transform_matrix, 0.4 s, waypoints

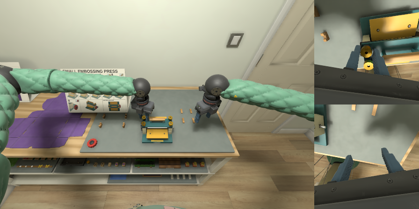R 545 -241 169, 0 0 -100, 44 -90 0, 65. L 579 73 132, 0 0 -100, -36 -93 0, 28. Base. Camera 144 -2 669, 71 0 -71, 0 -100 0
right matrix: 0.899 0.438 0.000 0.545 0.438 -0.899 0.001 -0.241 0.000 -0.001 -1.000 0.169; gripper: 0.065
left matrix: 0.933 -0.359 0.003 0.579 -0.359 -0.933 0.004 0.073 0.001 -0.005 -1.000 0.132; gripper: 0.028
base: 0.000 0.000 0.000

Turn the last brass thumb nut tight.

left matrix: 0.847 0.531 -0.002 0.580 0.531 -0.847 0.002 0.073 -0.001 -0.002 -1.000 0.132
